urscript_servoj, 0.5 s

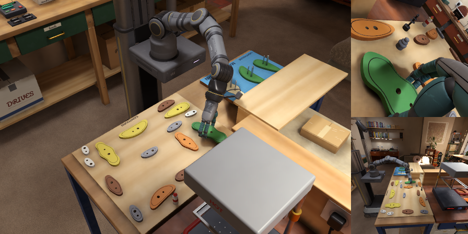R joints -12 64 -59 59 24 52 48, 609 -242 28, 0 0 -100, 28 -96 0, 54, tips 13 6 105, 18 73 105, 3 73 105. Torso joints 481. Base. Camera 1191 -889 916, -56 47 -69, 66 75 -2
servoj([-0.2026, 1.1199, -1.0278, 1.0361, 0.4248, 0.9071, 0.8452])
rq_move(85)
set_thumb([0.013, 0.006, 0.105])
set_index([0.018, 0.073, 0.105])
set_middle([0.003, 0.073, 0.105])
set_torso([0.481])
set_base([0.000, 0.000, 0.0000])

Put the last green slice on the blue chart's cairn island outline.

servoj([-0.2347, 0.8465, -0.9671, 1.0553, 0.3774, 0.9388, 0.4895])
rq_move(133)
set_thumb([0.014, 0.028, 0.102])
set_index([0.018, 0.059, 0.104])
set_middle([0.003, 0.063, 0.104])
set_base([0.000, 0.000, -0.0001])
